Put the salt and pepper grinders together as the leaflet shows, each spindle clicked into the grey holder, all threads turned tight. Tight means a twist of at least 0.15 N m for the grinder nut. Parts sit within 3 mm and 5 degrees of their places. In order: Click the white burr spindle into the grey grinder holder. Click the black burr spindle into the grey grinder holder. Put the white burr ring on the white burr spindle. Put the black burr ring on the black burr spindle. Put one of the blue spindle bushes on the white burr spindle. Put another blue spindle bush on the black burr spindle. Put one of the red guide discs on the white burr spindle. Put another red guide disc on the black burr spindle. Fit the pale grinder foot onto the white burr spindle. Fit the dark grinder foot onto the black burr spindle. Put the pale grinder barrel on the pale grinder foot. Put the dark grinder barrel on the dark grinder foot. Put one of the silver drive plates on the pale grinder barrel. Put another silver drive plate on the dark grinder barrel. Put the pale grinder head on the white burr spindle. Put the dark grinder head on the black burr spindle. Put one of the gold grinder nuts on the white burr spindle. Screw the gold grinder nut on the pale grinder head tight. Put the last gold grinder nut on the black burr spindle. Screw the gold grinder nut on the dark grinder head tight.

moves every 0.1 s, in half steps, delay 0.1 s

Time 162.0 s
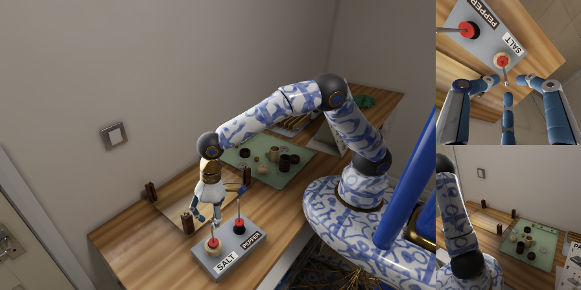C534 R488652379495600492443491418020t500480643i514508642m486508642e567568401

R522480590516530488500i512507505m488507505
R527488607508534494500t500496501e523480521
R531494612503536498500
R531496612502536499500
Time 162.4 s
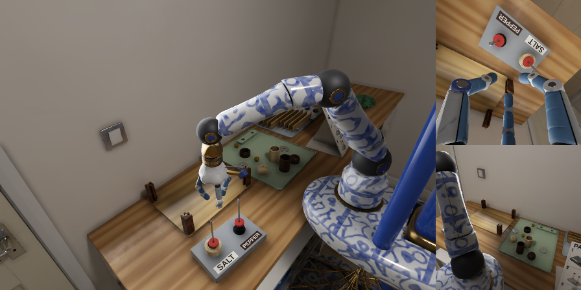C534 R493649400499600500425500433044t500470647i526515647m474515647e571564405

R529498613502536499500
R529502613500538500500
R529504613500538500500
R531508612502536499500
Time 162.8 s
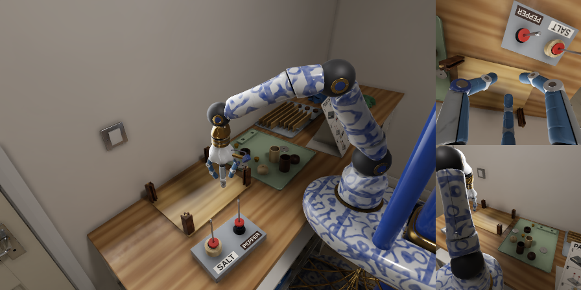C534 R499649420499600500412499453044t500470647i526515647m474515647e574562410

R531510612502536499500
R530514610502538499500
R528518611500538500500
R530522610500536500500e487510527
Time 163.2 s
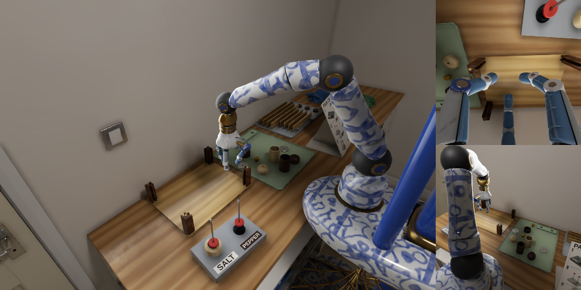C534 R505652446500600500402500482045t500470647i526515647m474515647e575561419

R528524609502536499500
R530528607502536499500
R528532609503536500500
R528534609501536502500
